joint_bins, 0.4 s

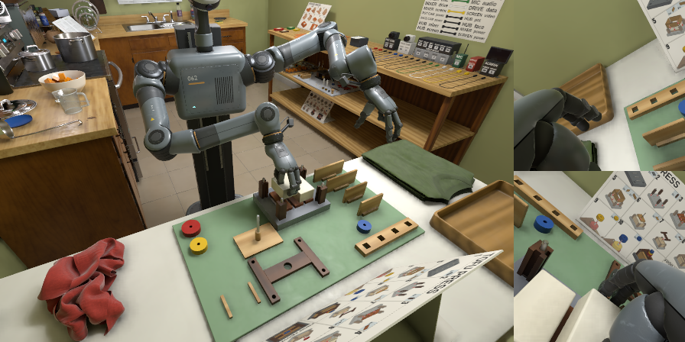R joints 61 13 -61 96 26 -93 70, 549 140 121, 0 -1 -100, 99 17 -1, 70, tips 17 4 124, 28 90 124, 6 90 124, -13 41 60. L joints 55 112 -53 121 77 -61 61, 542 444 254, 0 0 -100, -91 -42 0, 96, tips 17 13 122, 29 -106 123, 6 -107 125, -13 -40 66. Torso joints 618. Camera 1155 -154 672, -76 25 -60, 31 95 0

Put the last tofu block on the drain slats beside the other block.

119 127 119 123 119 139 131 146 128 128 128 128 128 128 128 128 128 128 128 128 128 128 128 128 128 128 128 255 128 128 128 128 128 128 128 128 128 128 128 128 128
